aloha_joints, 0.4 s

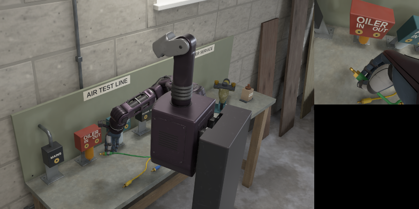R joints 68 49 -95 115 50 -71 123, 440 -126 165, -14 46 -88, 67 -61 -43, 10, tips 14 26 105, 17 49 106, 3 47 106, -11 42 102, -24 42 92. Torso joints 809. Base. Camera -324 861 1096, 41 -77 -48, -87 -48 3
[1.181, 0.864, -1.663, 2.002, 0.879, -1.239, 2.142, 0.13, 0.014, 0.026, 0.105, 0.017, 0.049, 0.106, 0.003, 0.047, 0.106, -0.011, 0.042, 0.102, -0.024, 0.042, 0.092, 0.809, 0.000, 0.000, 0.000]

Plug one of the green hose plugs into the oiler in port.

[1.138, 0.881, -1.570, 1.877, 1.071, -1.145, 2.357, 0.00, 0.014, 0.042, 0.100, 0.017, 0.039, 0.103, 0.003, 0.040, 0.103, -0.010, 0.040, 0.102, -0.024, 0.041, 0.092, 0.809, 0.000, 0.000, 0.000]
